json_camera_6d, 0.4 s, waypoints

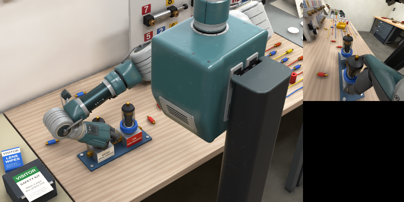R -169 123 1526, -5 41 91, 99 -6 8, 71, tips 14 4 125, 24 90 126, 7 90 126, -10 42 62, -21 39 56. Base. Camera 1136, 1 -78 -63
{"arm": {"position": [-0.169, 0.123, 1.526], "rotation": [-0.091, -0.909, 0.406, 0.995, -0.063, 0.082], "gripper": 0.071, "thumb": [0.014, 0.004, 0.125], "index": [0.024, 0.090, 0.126], "middle": [0.007, 0.090, 0.126], "ring": [-0.010, 0.042, 0.062], "little": [-0.021, 0.039, 0.056]}, "base": [0.000, 0.000, 0.000]}

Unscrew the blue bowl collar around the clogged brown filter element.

{"arm": {"position": [-0.172, 0.122, 1.528], "rotation": [0.644, -0.739, 0.197, 0.695, 0.457, -0.555], "gripper": 0.072, "thumb": [0.014, 0.003, 0.125], "index": [0.023, 0.090, 0.126], "middle": [0.007, 0.090, 0.126], "ring": [-0.010, 0.041, 0.065], "little": [-0.022, 0.039, 0.059]}, "base": [-0.001, -0.001, 0.000]}
